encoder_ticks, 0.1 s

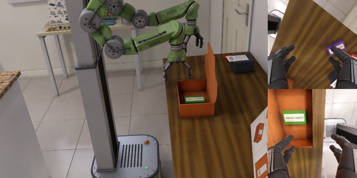R joints -5 -41 60 87 130 135 -45, 364 -173 128, 0 0 -100, -100 0 0, 105, tips 19 -60 147, 18 61 146, -18 60 147, -18 -60 147. L joints 1 -15 57 62 131 132 -19, 480 205 126, -1 1 -100, 86 51 0, 100, tips 19 58 147, 18 -58 147, -18 -58 147, -18 58 147. Torso joints 815. Base. Camera 281 -1566 849, -9 87 -49, 99 5 -11
1992,1582,2735,3038,3524,3584,1533,105,19,-60,147,18,61,146,-18,60,147,-18,-60,147,2059,1876,2699,2755,3543,3549,1836,100,19,58,147,18,-58,147,-18,-58,147,-18,58,147,815,0,0,2048

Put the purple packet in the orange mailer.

1992,1582,2735,3037,3524,3584,1533,105,19,-60,147,18,61,147,-18,60,147,-18,-61,147,2078,1982,2625,2707,3569,3512,1947,101,19,59,147,18,-58,146,-18,-59,147,-18,59,147,815,0,0,2048
